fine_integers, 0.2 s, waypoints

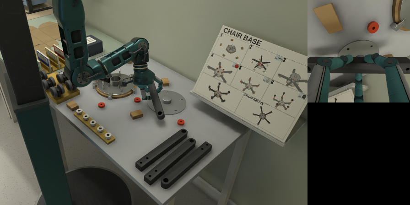R 381 -2 867, 42 10 -90, 65 67 37, 38, tips 0 -25 150, 21 12 150, -29 17 152. Base. Camera -146 -925 1640, 40 68 -61, 88 -48 4
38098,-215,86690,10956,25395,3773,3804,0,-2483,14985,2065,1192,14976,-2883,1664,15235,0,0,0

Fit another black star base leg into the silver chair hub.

39292,1883,86939,7324,27585,3301,2327,0,-1988,14797,1314,851,14625,-1240,740,14558,5,0,-2
